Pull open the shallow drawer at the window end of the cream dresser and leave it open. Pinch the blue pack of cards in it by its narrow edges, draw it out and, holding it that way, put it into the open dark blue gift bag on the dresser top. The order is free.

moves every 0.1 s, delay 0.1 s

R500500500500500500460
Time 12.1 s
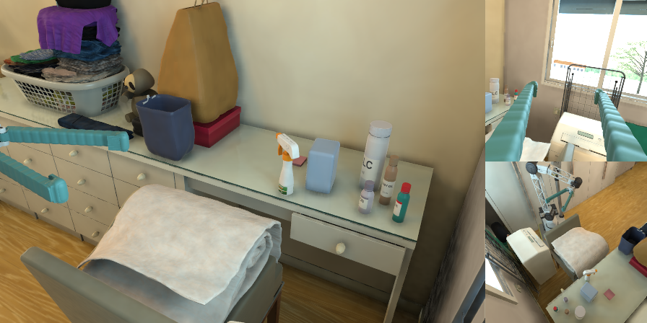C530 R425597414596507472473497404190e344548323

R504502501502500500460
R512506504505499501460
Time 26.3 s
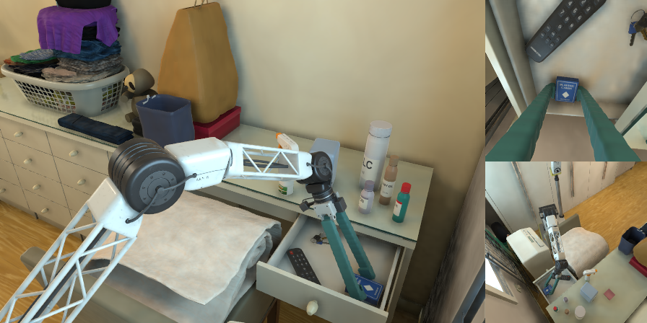C530 R593733453542587472555501584071e448603413

R491475498
R488467499
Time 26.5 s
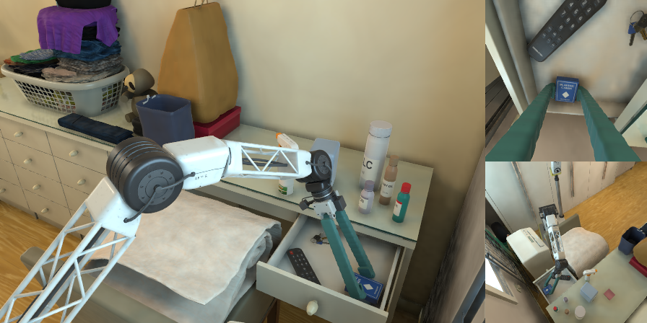C530 R591729452542586472555500584071e445600411

R484454502500496502500
R480446505500492503500
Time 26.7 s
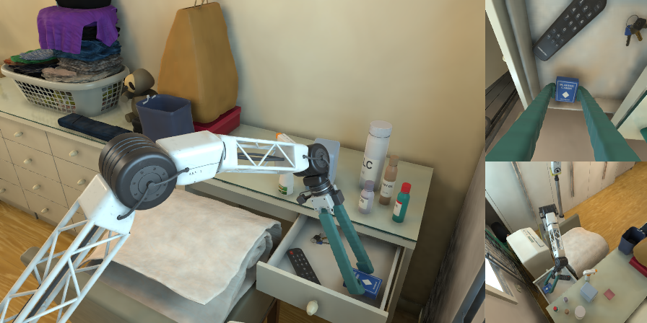C530 R589722452542587473554500584071e441595409

R477440509501489504500
R476439512501487505500
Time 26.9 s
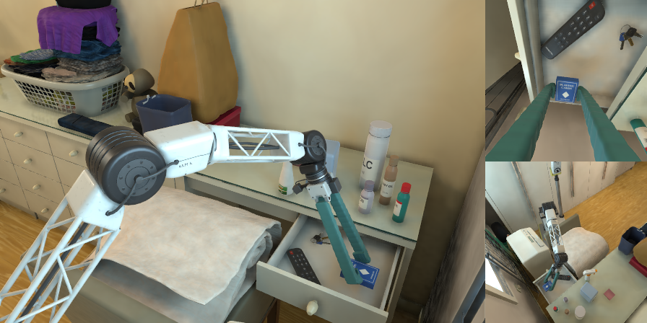C530 R584709454542588476548501588071e435589406

R476437514500486506500
R475439515500486505500
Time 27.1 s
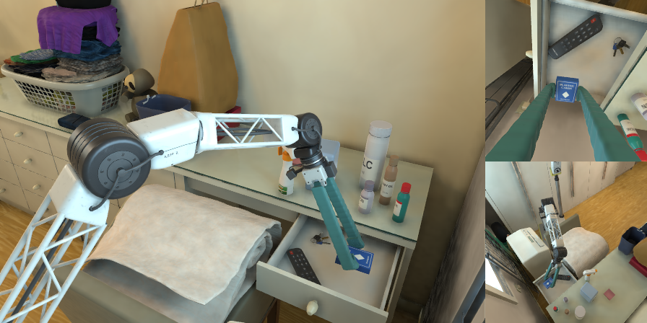C530 R579696457541589481538502592071e430584403

R471443518500486504500
R465447521501485504500
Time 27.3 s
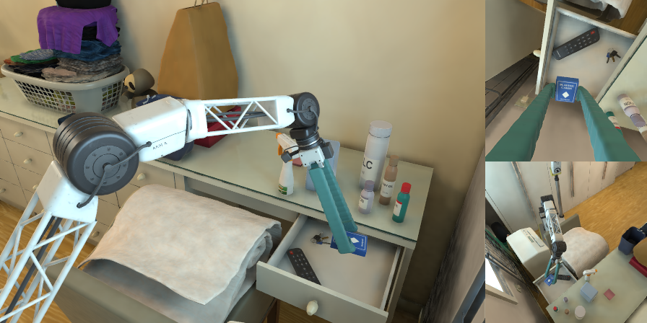C530 R573683460540590485528503596071e425580400

R459454525501485504500
R454460528501485504500
